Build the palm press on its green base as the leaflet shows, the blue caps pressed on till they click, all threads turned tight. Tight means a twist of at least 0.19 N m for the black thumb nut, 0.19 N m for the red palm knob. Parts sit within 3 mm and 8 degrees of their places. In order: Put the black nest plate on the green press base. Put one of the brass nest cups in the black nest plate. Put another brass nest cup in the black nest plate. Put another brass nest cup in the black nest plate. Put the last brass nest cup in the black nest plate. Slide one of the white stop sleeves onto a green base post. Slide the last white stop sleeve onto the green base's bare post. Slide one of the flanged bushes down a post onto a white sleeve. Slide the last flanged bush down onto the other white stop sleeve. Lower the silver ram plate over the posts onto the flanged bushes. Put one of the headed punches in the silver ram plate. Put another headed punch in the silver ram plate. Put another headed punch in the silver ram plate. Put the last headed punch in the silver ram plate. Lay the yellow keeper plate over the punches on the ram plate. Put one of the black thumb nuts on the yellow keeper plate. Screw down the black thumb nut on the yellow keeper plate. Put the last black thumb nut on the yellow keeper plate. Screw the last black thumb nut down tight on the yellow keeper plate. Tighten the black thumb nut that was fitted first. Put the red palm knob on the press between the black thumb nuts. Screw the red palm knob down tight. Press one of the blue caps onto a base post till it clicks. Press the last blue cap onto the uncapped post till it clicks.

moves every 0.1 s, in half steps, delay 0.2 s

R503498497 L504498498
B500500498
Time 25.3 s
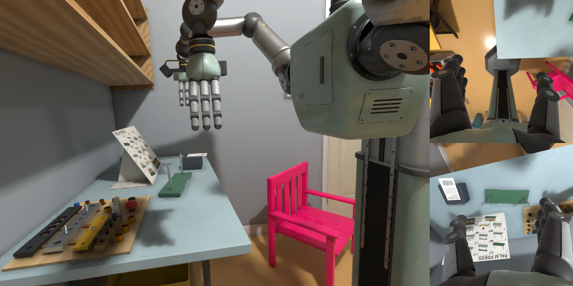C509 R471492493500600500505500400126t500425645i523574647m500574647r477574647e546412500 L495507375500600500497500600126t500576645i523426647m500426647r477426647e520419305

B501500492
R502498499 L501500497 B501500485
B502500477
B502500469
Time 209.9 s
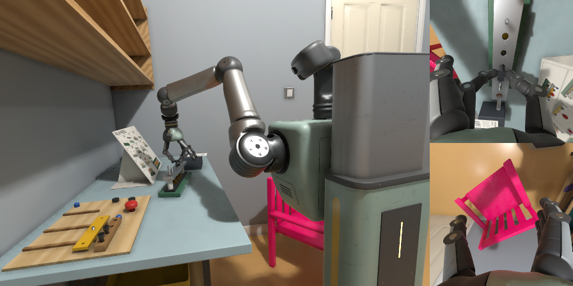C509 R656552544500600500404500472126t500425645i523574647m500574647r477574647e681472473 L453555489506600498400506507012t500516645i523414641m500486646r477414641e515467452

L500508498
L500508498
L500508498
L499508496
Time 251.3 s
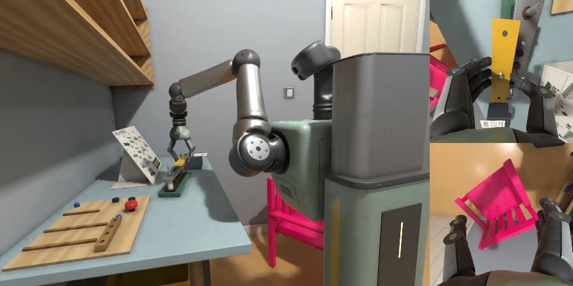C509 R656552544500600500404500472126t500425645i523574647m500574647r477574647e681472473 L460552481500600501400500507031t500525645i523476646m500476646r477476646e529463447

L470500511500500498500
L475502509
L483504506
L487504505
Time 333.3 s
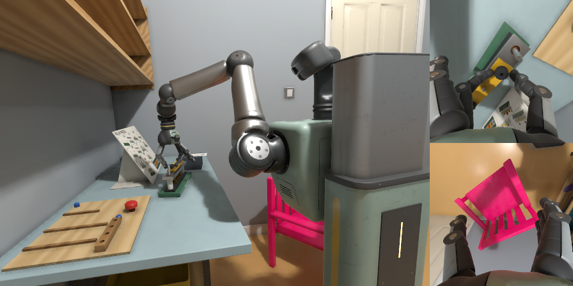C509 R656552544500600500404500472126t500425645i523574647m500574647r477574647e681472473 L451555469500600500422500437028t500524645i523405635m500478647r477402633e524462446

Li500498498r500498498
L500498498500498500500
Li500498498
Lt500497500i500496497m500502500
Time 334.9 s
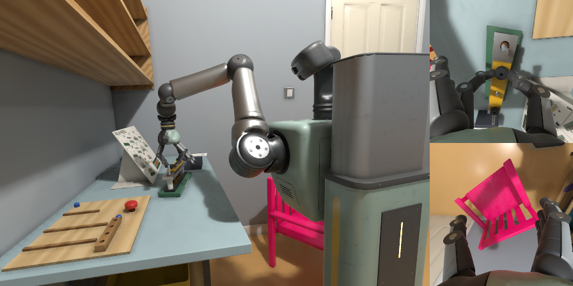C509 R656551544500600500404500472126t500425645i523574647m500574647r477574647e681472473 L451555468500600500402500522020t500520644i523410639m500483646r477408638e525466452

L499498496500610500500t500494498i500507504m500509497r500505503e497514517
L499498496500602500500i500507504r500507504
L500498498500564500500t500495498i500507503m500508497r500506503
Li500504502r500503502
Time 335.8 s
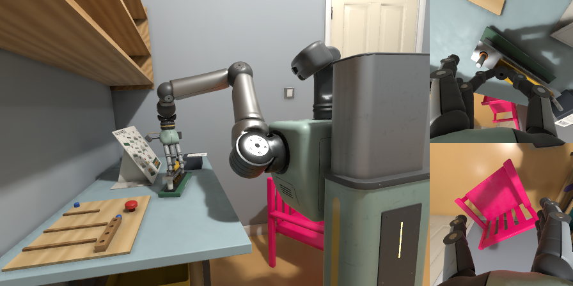C509 R656551544500600500404500472126t500425645i523574647m500574647r477574647e681472473 L451555468500600500457500590020t500520645i523420644m500482646r477419644e525470457

L500500498502448500500t500501500r500499500
L500500498502410500500t500501500m500499500
L500498498500394500500t500501500e497482478
L500498498500390500500t500501500m500499500
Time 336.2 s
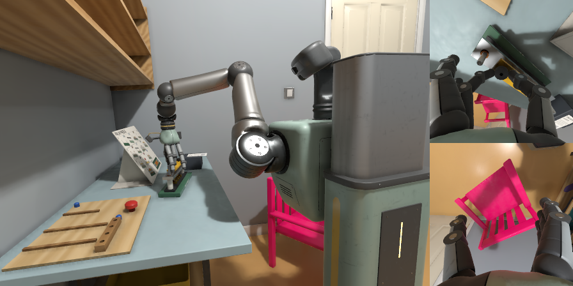C509 R656552544500600500404500472126t500425645i523574647m500574647r477574647e681472473 L451555468500600500434500575024t500522645i523421644m500480646r477418643e525469456

L502500498500388500500
L502500498500390500500i500490495r500492495
L500500498500390500500t500501500i500486492m500499500r500488492e493482475
L500500498502390500500
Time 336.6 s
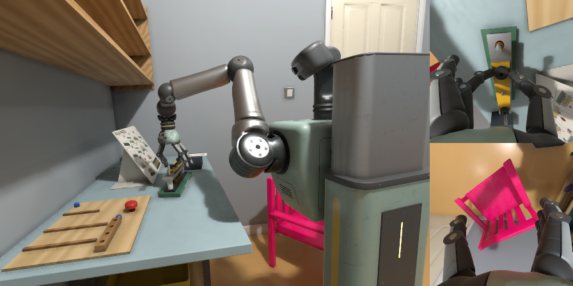C509 R656552544500600500404500472126t500425645i523574647m500574647r477574647e681472473 L451555468500600500400500491026t500523645i523420644m500479646r477417643e525465451

L498498498502388500500i500490493r500490494
L498498498500398500500i500492494r500492494
L500500498500436500500i500493495r500493494
L500500500500478500500i500494496r500495496
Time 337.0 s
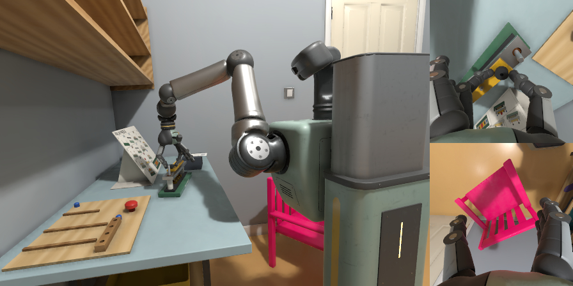C509 R656551544500600500404500472126t500425645i523574647m500574647r477574647e681472473 L451555468500600500431500427027t500523645i523407636m500479646r477405635e524461445

Li500496497r500496497
L500498498i500497497m500499500
Li500498498r500499499
hold
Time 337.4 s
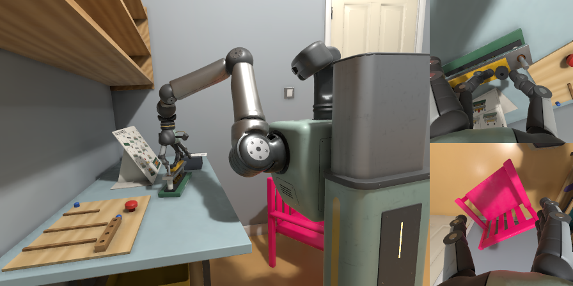C509 R656552544500600500404500472126t500425645i523574647m500574647r477574647e681472473 L451555469500600500446500416027t500523645i523400631m500479646r477398630e523461445

L500500498500502500500t500497500m500503500
L500500498500504500500t500497499m500505499r500499499
L500498498502506500500t500490497i500503503m500516495r500501500
L500498498502508500500t500501500i500499500m500501500r500498498
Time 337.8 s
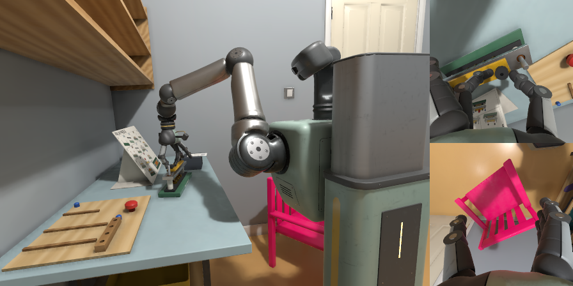C509 R656552544500600500404500472126t500425645i523574647m500574647r477574647e681472473 L451555469500600500445500416026t500523645i523398629m500479646r477400631e524461445

L500498498500532500500t500495499i500501501m500505499r500498498
L500498498500572500500t500491497i500505504m500512495r500499499
L500498498500598500500t500487496i500507506m500519493r500503503
L499498496500610500500t500488496i500507505m500517493r500506504e503514522
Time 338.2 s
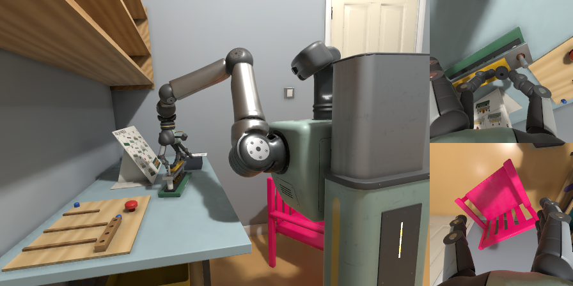C509 R656551544500600500404500472126t500425645i523574647m500574647r477574647e681472473 L451555469500600500431500428022t500521644i523399631m500482646r477402633e524462447

L501498496500610500500i500505503m500516494r500506504
L501498496500610500500t500490497i500504503m500514495r500505504
L499498496500610500500t500491497m500513495r500507504
L499498496500612500500t500492498i500499499m500512496r500507504e500516520
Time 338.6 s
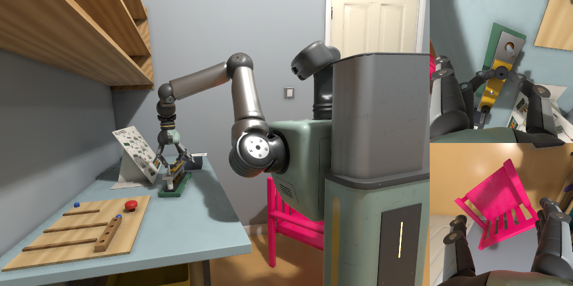C509 R656552544500600500404500472126t500425645i523574647m500574647r477574647e681472473 L451555468500600500400500501019t500520644i523411640m500483646r477408638e525466452

L500498498500612500500m500511496r500505503
L500498498500608500500t500493498m500510497r500505503e499514516
L499498496500584500500i500503501r500505503e499506506
L499498496500540500500t500494498i500505503m500508497r500504502
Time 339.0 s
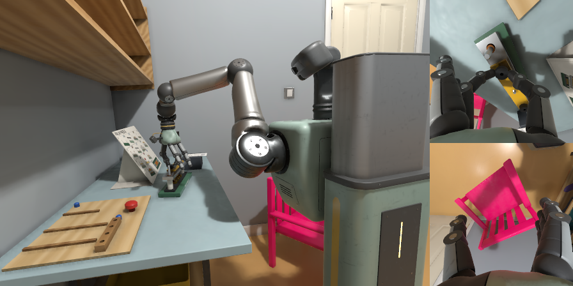C509 R656551544500600500404500472126t500425645i523574647m500574647r477574647e681472473 L451555468500600500434500575020t500520645i523412640m500483646r477415642e525469456

Lt500495498i500505503r500501500
Li500504502m500507498
Lt500496498i500501500m500506498r500500499
L500498498502498500500t500498499m500503499
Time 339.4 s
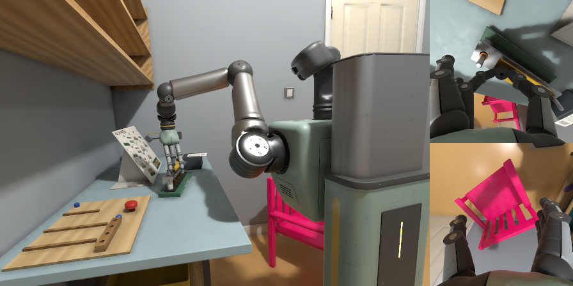C509 R656552544500600500404500472126t500425645i523574647m500574647r477574647e681472473 L451555468500600500458500591021t500521645i523416643m500483646r477419644e525469456

L500500498502492500500t500499500i500498499m500501500r500500501
L500500498500470500500t500500501m500499500
L500500498500438500500t500501500
L500500498500416500500t500501500m500499500e499486484
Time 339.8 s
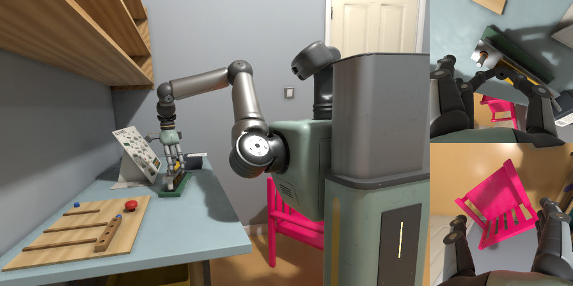C509 R656551544500600500404500472126t500425645i523574647m500574647r477574647e681472473 L451555468500600500449500586022t500522645i523416642m500482646r477418644e525469456

L500500498500410500500t500502500m500499500r500501500
L500498500500410500500m500498500
L500500500500408500500
L500500498500408500500i500497498r500496497e495484478
